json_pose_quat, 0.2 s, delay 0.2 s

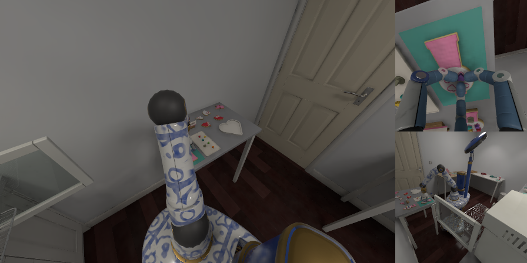R 326 -327 19, 0 0 -100, 93 38 0, 14, tips 0 -15 133, 13 7 132, -13 7 133. Base. Head -58 43. Camera -16 80 678, 39 -63 -68, -85 -53 0
{"arm": {"position": [0.326, -0.327, 0.019], "rotation": [0.002, 0.559, 0.829, 0.000], "gripper": 0.014, "thumb": [0.000, -0.015, 0.133], "index": [0.013, 0.007, 0.132], "middle": [-0.013, 0.007, 0.133]}, "base": [0.000, 0.000, 0.000], "head": [-1.014, 0.743]}

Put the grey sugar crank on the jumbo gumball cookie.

{"arm": {"position": [0.324, -0.331, 0.039], "rotation": [0.002, 0.566, 0.824, 0.000], "gripper": 0.018, "thumb": [0.000, -0.018, 0.133], "index": [0.016, 0.009, 0.133], "middle": [-0.015, 0.009, 0.133]}}
